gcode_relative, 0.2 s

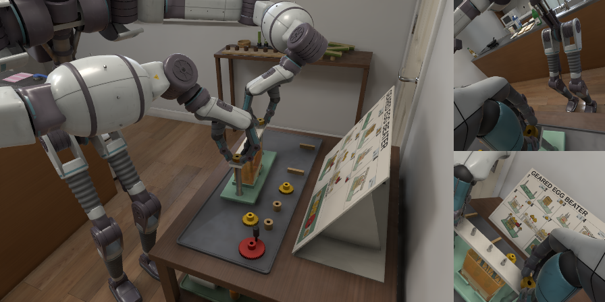R 636 102 151, 4 3 -100, 82 57 5, 17, tips 22 38 152, 34 75 154, 9 76 154. L 562 300 151, -3 -4 -100, 58 81 -5, 17, tips 21 -38 153, 34 -76 154, 9 -76 154. Base. Camera 1102 -403 605, -59 60 -54, 74 67 -6

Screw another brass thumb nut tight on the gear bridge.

T1 G91 G1 X0.0 Y0.0 Z-0.9 A0.0 B0.0 C-7.3 S1.8
T2 G91 G1 X-0.3 Y-0.3 Z0.0 A-0.4 B0.1 C-5.8 S2.2
